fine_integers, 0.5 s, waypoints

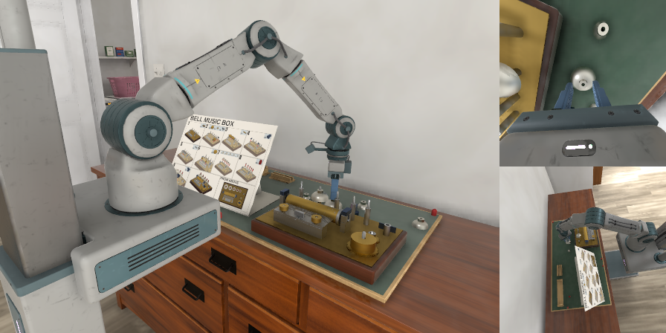R 626 -186 61, 0 0 -100, 91 41 0, 38. Base. Camera -273 -589 462, 72 62 -31, 65 -76 0
62633,-18642,6147,17077,26335,9,3755,0,0,0

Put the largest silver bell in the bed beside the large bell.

62678,-18722,4802,17068,26320,20,3755,-7,0,1
